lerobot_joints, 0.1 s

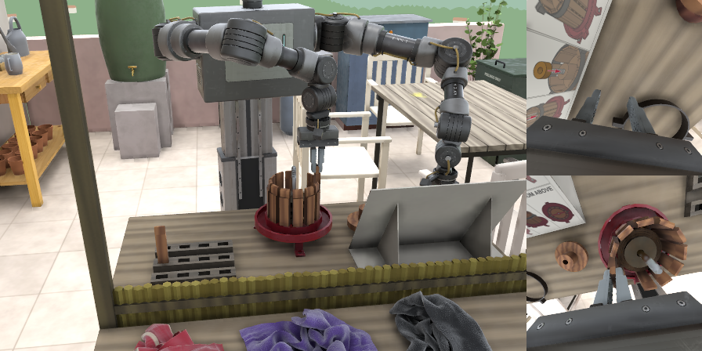R joints 99 -20 -110 95 -66 6 31, 370 111 220, 0 0 -100, -11 -99 0, 8. L joints 79 56 -122 87 -48 -4 -142, 455 480 50, 0 0 -100, -99 -12 0, 48. Torso joints 868. Base. Camera 1662 -349 802, -89 21 -41, 23 97 -2
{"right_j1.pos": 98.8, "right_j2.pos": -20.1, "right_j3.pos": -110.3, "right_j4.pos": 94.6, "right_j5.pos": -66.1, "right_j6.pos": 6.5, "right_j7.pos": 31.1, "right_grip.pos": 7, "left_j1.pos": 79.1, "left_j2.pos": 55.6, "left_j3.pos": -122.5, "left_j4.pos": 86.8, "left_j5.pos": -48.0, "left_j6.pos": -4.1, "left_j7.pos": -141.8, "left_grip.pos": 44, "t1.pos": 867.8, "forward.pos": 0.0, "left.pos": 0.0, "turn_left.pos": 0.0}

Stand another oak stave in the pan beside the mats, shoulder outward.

{"right_j1.pos": 97.4, "right_j2.pos": -20.5, "right_j3.pos": -111.5, "right_j4.pos": 93.7, "right_j5.pos": -65.6, "right_j6.pos": 5.5, "right_j7.pos": 30.5, "right_grip.pos": 0, "left_j1.pos": 79.1, "left_j2.pos": 55.6, "left_j3.pos": -122.5, "left_j4.pos": 86.8, "left_j5.pos": -48.0, "left_j6.pos": -4.1, "left_j7.pos": -141.8, "left_grip.pos": 44, "t1.pos": 867.9, "forward.pos": 0.0, "left.pos": 0.0, "turn_left.pos": 0.0}
